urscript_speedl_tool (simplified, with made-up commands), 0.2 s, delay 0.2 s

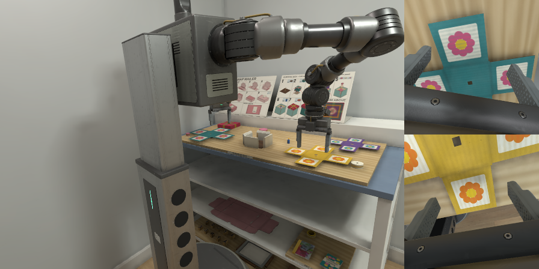R 431 331 872, 0 100 -1, 71 0 -71, 98. L 87 296 1312, 0 100 -1, -92 -1 -39, 110. Base. Camera 416, -2 27 96, 100 8 0

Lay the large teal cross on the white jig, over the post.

right: speedl(in_tool([-0.004, 0.000, 0.007, -0.01, -0.02, -0.04]), a=5)
right: rq_move(28)
left: speedl(in_tool([-0.040, -0.018, 0.057, 0.03, 0.01, -0.43]), a=5)
left: rq_move(0)
set_base([0.000, 0.000, 0.00])
